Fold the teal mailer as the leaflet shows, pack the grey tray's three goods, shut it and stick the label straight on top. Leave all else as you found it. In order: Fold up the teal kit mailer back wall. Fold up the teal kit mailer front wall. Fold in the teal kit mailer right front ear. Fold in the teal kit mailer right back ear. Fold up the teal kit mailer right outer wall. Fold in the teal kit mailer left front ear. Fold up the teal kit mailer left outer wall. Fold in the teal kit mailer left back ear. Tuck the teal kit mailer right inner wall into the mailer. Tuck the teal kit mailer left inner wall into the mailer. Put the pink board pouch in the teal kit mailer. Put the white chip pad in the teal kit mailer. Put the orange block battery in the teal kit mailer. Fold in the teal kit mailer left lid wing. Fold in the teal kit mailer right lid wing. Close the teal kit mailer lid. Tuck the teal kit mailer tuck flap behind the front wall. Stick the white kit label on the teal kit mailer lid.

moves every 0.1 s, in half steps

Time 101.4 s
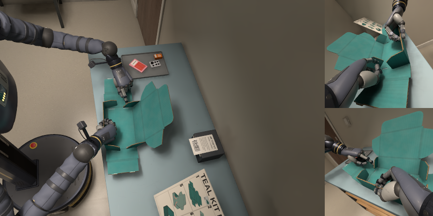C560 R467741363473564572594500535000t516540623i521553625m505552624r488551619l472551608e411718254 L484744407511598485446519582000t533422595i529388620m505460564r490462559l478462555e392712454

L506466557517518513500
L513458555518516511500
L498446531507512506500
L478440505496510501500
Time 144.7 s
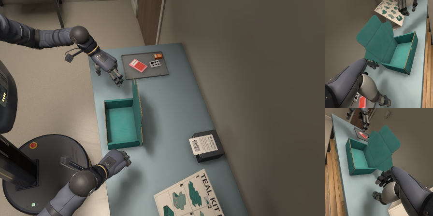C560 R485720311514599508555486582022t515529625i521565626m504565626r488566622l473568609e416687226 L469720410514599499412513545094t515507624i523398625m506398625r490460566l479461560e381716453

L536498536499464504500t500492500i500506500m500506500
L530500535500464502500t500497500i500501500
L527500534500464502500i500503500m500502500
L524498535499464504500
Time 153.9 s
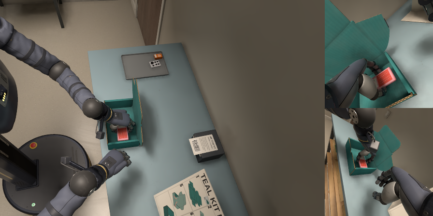C560 R485720311514599508555486582022t515529625i521565626m504565626r488566622l473568609e416687226 L487744355500600499402499481044t516482624i524423625m507423625r490457556l478458551e414718412

L500540502e489506510
L500520502
hold
hold
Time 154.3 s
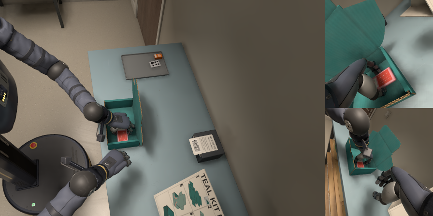C560 R485720311514599508555486582022t515529625i521565626m504565626r488566622l473568609e416687226 L487749355500600499402500481044t516482624i524423625m507423625r490457556l478458551e412718413

hold
Lt500493499i500504499m500504499
Lt500499500i500501500m500501500
Lt500501500i500498500m500498500
Lt500502500i500497500m500497500
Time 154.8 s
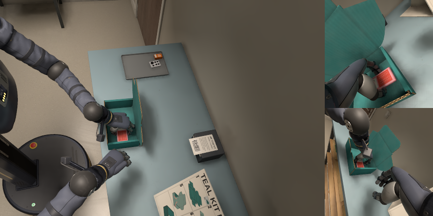C560 R485720311514599508555486582022t515529625i521565626m504565626r488566622l473568609e416687226 L487749355500600499402500481047t515484624i524422625m507422625r490457556l478458551e412718413

L500500500t500503500i500496500m500496500
Lt500508500i500493500m500493500r500501502l500501501
Lt500508500m500493500r500503503l500501504
Lm500496500r500502506l500501503
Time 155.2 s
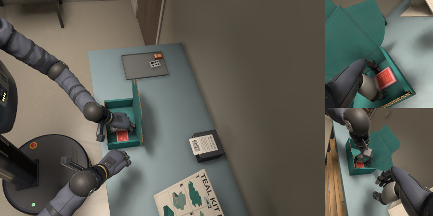C560 R485720311514599508555486582022t515529625i521565626m504565626r488566622l473568609e416687226 L487749355500600499402500481061t515491624i524415625m507414625r490459558l478459553e412718413

Lt500502500r500501504l501501505
Ll501501504
L500484500r500500502l501501504
L500456500r500500502l500500502
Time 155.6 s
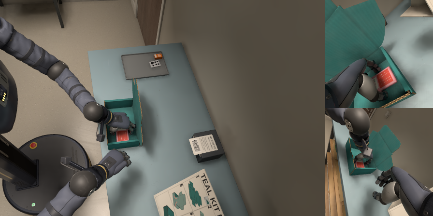C560 R485720311514599508555486582022t515529625i521565626m504565626r488566622l473568609e416687226 L487748355500600499402500481064t515493624i524414625m507413625r490460562l479461558e412718413

L500452500r500500502
L500474500r500500502l500500501
Lr500500502
hold
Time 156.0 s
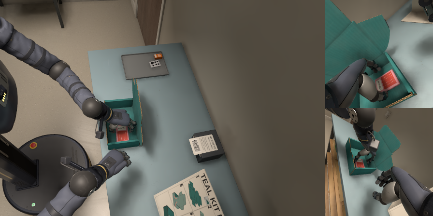C560 R485720311514599508555486582022t515529625i521565626m504565626r488566622l473568609e416687226 L487742355500600499402500481064t515493624i524414625m507413625r490460565l478461560e414717412

hold
L500462502t500507500i500493500m500493500
L499428506e532474512
L490432531e531470541
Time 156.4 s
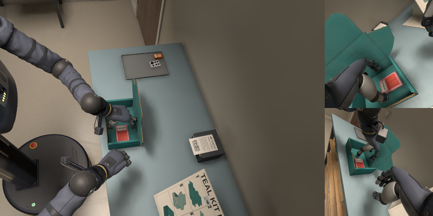C560 R485720311514599508555486582022t515529625i521565626m504565626r488566622l473568609e416687226 L487732356500600499402500481076t515499624i524408625m507407625r490460566l479461560e417715413

L480456563500498500500e506486559
L471478588500496500500e478502569
L468494599500494502500e460508575
L468500601500494502500e454506577
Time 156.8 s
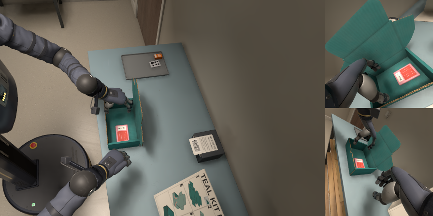C560 R485720311514599508555486582022t515529625i521565626m504565626r488566622l473568609e416687226 L481728376500600498403500478078t515500624i524407625m507406625r490460566l479461560e414714428

L468500601500494500500
L468500601502494500500
L470500602502494500500
L478500604500494500500
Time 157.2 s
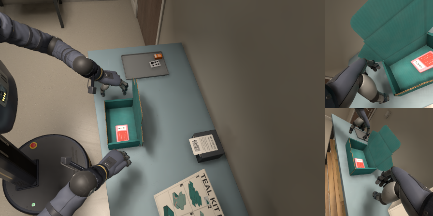C560 R485720311514599508555486582022t515529625i521565626m504565626r488566622l473568609e416687226 L474728398501600499404500473078t515500624i524407625m507406625r490460566l479461560e402714444

L490502605500494500500e449478572
L512502600
R500500500 L535500596500496502500
L556500589500494502500e502484517
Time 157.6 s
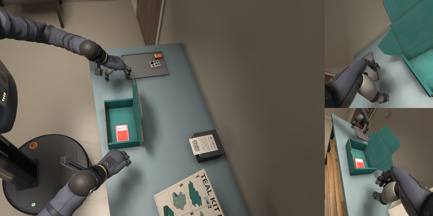C560 R485720311514599508555486582022t515529625i521565626m504565626r488566622l473568609e416687226 L478728419500600499405499470078t515500624i524407625m507406625r490460566l479461560e394709457

L570498580e517486504
L576500575502496499500
L576500573502494499500
L576500573500494498500
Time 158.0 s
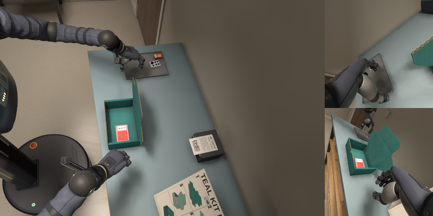C560 R485720311514599508555486582022t515529625i521565626m504565626r488566622l473568609e416687226 L495728436500600499406499467078t515500624i524407625m507406625r490460566l479461560e399705458

L576500573500496498500
L575502571500496498500
L573504570500496500500
L567506569500496498500
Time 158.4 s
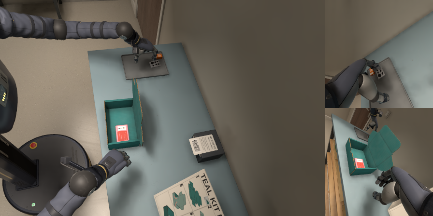C560 R485720311514599508555486582022t515529625i521565626m504565626r488566622l473568609e416687226 L511729452499600498407499464078t515500624i524407625m507406625r490460566l479461560e409699456

L562510565
L557514560502498499500
L548512554
L533508533
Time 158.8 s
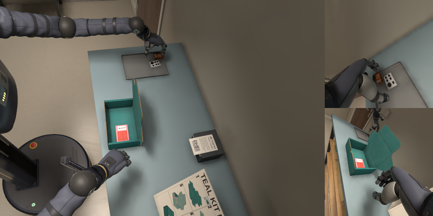C560 R485720311514599508555486582022t515529625i521565626m504565626r488566622l473568609e416687226 L522731464500600499407499463078t515500624i524407625m507406625r490460566l479461560e419693453

L516504517
L507502504
L502500500
hold
hold
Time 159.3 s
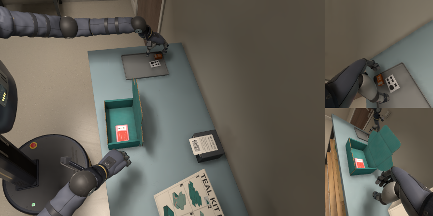C560 R485720311514599508555486582022t515529625i521565626m504565626r488566622l473568609e416687226 L523732465500600499407500463078t515500624i524407625m507406625r490460566l479461560e421691452

L498530500500498500500t500498500m500501500
L498560500t500493500i500503500m500503500r500500499l500500499
L499570498t500496500r500500501l501500500
L500564500t500495500m500503500r499500500
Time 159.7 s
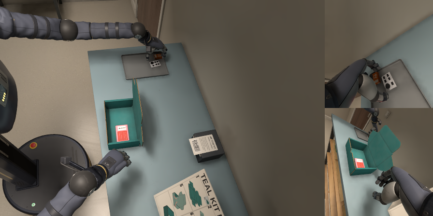C560 R485720311514599508555486582022t515529625i521565626m504565626r488566622l473568609e416687226 L523742465500600499408500462071t515495624i524409625m507409625r490460565l479461559e420694450

L500550500t500489500i499506500m499507500r500499498l500500498
L498532500t500497500i500502500m500502500r500499500l499500500
L499516498t500503500r500500501l500500501
hold
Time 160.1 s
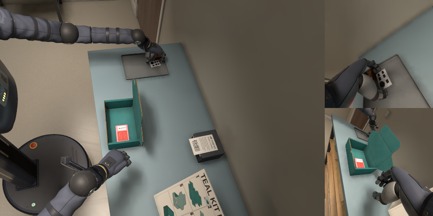C560 R485720311514599508555486582022t515529625i521565626m504565626r488566622l473568609e416687226 L523750465500600499408500462063t515491624i524412625m506412625r490459566l478461559e421696448

Lm500499500
hold
Lt500496500i500504500m500504500
Lt500488500i500512500m500512500
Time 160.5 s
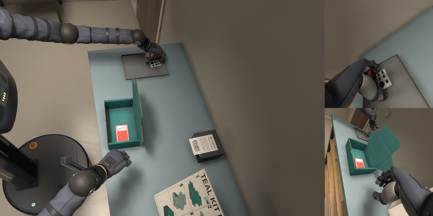C560 R485720311514599508555486582022t515529625i521565626m504565626r488566622l473568609e416687226 L523750465500600499408500462063t515492624i524414625m506414625r490460566l479461560e421696448

Lt500488500i500512500
Lt500489500i500512500m500512500
Lt500498500i500501500m500501500
Lt501490499i499502499m500502499r500500498l500500498
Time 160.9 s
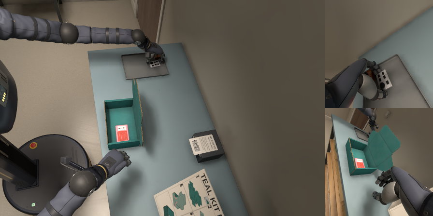C560 R485720311514599508555486582022t515529625i521565626m504565626r488566622l473568609e416687226 L523749465500600499408500462053t515489625i524421626m507421626r490460566l479461560e421696448

Lt501482497i499505499m499504498r500500497
Lt501481497i499507499m499507498r500500497l501500497
Lt501482497i499510499m500510498r500500497
Li499511499r500500497l501499497
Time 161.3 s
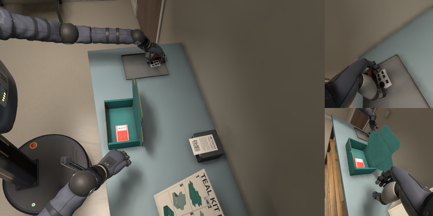C560 R485720311514599508555486582022t515529625i521565626m504565626r488566622l473568609e416687226 L523750465500600499408500462051t515486624i524420625m506420625r490460562l479461557e421696448

Lr500500497
Lr500500497l500500498
Lr500499497l500500498
hold
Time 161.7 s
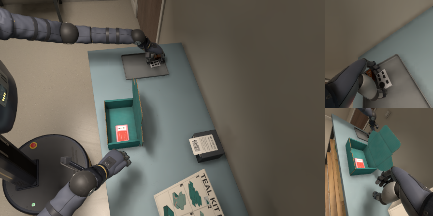C560 R485720311514599508555486582022t515529625i521565626m504565626r488566622l473568609e416687226 L523750465500600499408500462051t515487624i524421625m507421625r490459559l479460554e421696448

L500498500i499509499r500499498l500499498
L500490500
L500474502
L500448500r500499499l500499499
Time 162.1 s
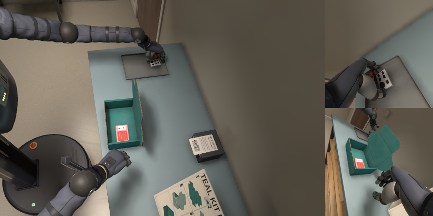C560 R485720311514599508555486582022t515529625i521565626m504565626r488566622l473568609e416687226 L523746465500600499408500462051t515486624i524421625m507421625r490459557l478459552e420695449

L500432500e498480522
L500452500
Lr499499499
L500500500
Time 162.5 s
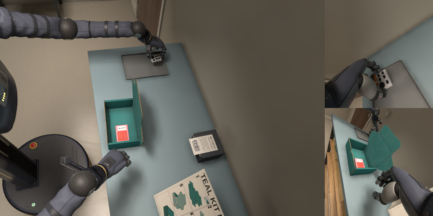C560 R485720311514599508555486582022t515529625i521565626m504565626r488566622l473568609e416687226 L523738465500600499408500462051t515486624i524421625m507421625r490458556l478458551e420693452

hold
L495498495
L467492467500504500500
L437484439500506500500
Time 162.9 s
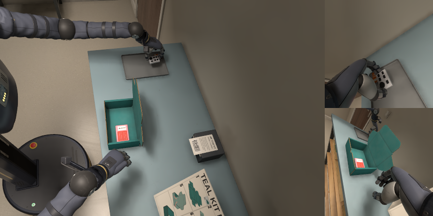C560 R485720311514599508555486582022t515529625i521565626m504565626r488566622l473568609e416687226 L519737460500600499407500464051t515486624i524421625m507421625r490457556l478458551e417695453

L424482425500506500500
L423480422500506500500
L425482421498508501500
L425482421498508501500
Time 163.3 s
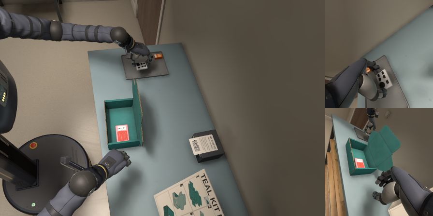C560 R485720311514599508555486582022t515529625i521565626m504565626r488566622l473568609e416687226 L502732444501600499405501468051t515486624i524421625m507421625r490457556l478458551e404703457

L425484421500506502500
L423484421500506502500
L428486418500506502500
L433490413500506502500e484516492
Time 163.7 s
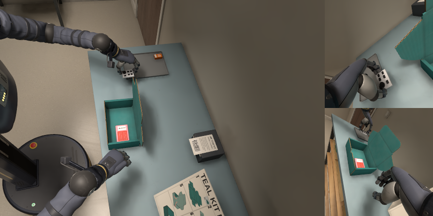C560 R485720311514599508555486582022t515529625i521565626m504565626r488566622l473568609e416687226 L486729426501600500404501472051t515486624i524421625m507421625r490457556l478458551e396707457

L439496408
L447500402500504502500
L469500395500506502500
L492500393500506502500
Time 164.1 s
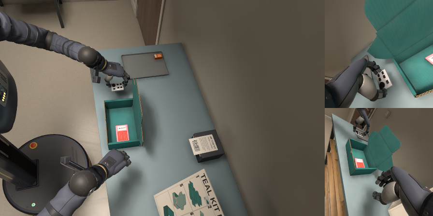C560 R485720311514599508555486582022t515529625i521565626m504565626r488566622l473568609e416687226 L477729405500600499403500476051t515486624i524421625m507421625r490457556l478458551e397712450

L513500392500506502500
L525502393500506500500
L527502395500506500500e555504429
L523508401500506500500e548500434
